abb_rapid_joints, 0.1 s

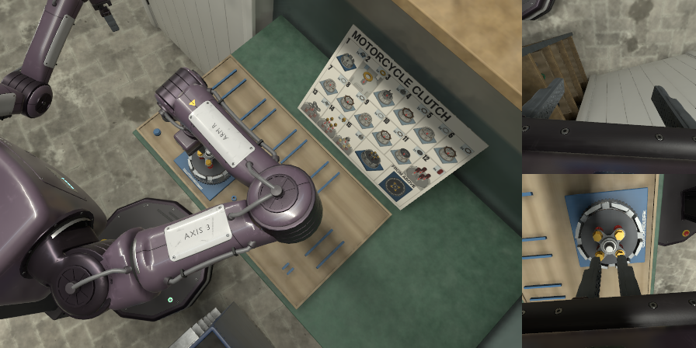R joints 107 36 -114 120 -71 5 93, 393 -122 166, 0 1 -100, -98 18 0, 20. L joints 25 12 8 86 17 -114 -58, 545 370 127, 0 1 -100, 50 87 0, 110. Torso joints 830. Base. Camera 221 -412 1056, 21 15 -97, 60 -80 1
T_ROB_R: MoveAbsJ [107.4,36.1,-113.7,120.3,-71.3,5.1,92.6], vmax, fine, tool0;
T_ROB_R: g_MoveTo 19.5;
T_ROB_L: MoveAbsJ [25.5,11.9,8.0,86.1,17.3,-113.9,-58.3], vmax, fine, tool0;
T_ROB_L: g_MoveTo 110.0;
Set_torso [829.7];
Set_base [0.0,0.0,0.0];

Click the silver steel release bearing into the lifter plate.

T_ROB_R: MoveAbsJ [114.7,36.0,-114.7,122.1,-71.1,11.5,94.2], vmax, fine, tool0;
T_ROB_R: g_MoveTo 59.5;
T_ROB_L: MoveAbsJ [25.5,12.0,7.9,86.1,17.3,-113.9,-58.3], vmax, fine, tool0;
Set_torso [828.9];
Set_base [-0.1,0.0,0.0];
